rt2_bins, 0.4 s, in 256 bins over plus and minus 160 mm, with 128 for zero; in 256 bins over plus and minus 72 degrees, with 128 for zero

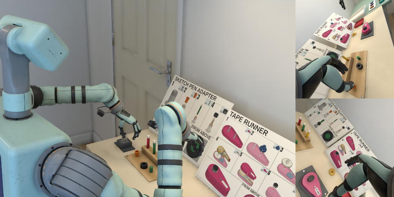R 499 -132 225, 0 0 -100, 100 0 0, 81, tips 13 -10 103, 18 89 104, 3 90 105. L 558 245 125, -1 0 -100, -61 80 0, 31, tips 12 -18 104, 18 -61 105, 3 -62 105. Camera -273 -811 851, 61 69 -38, 75 -66 0

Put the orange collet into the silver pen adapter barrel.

0 128 128 128 128 128 128 0 128 128 128 128 128 128 128 128 128 163 136 89 128 128 106 156 128 128 128 128 128 128 128 128 128
